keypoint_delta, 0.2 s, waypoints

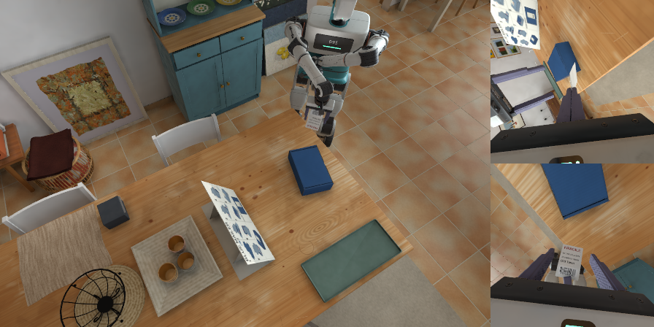R 359 1224 986, 5 99 13, -96 1 28, 90. L 389 1255 1086, 2 53 -85, 15 84 53, 0. Base. Camera 1429, -1 86 50, 100 1 0

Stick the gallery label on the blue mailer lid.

R500499500501501500501501500 L501500500499495498500503503 B552503565
